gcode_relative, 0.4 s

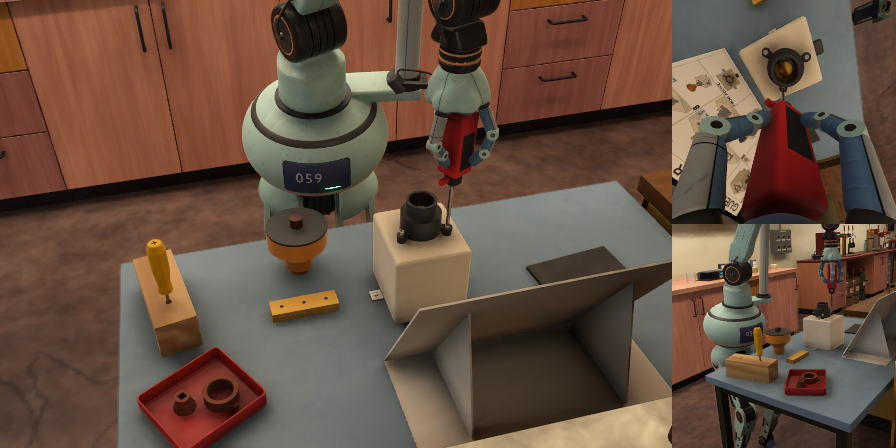R 397 218 300, -1 2 -100, -73 69 2, 39, tips 0 -24 145, 20 18 145, -31 8 146. Base. Camera 1325 11 886, -79 2 -61, 4 100 -3

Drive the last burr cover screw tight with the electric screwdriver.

G91 G1 X0.5 Y0.4 Z0.7 A-0.2 B0.1 C6.8 S24.2
M100 (index) 4.1 -3.4 3.0
M100 (middle) 4.6 3.7 -1.1
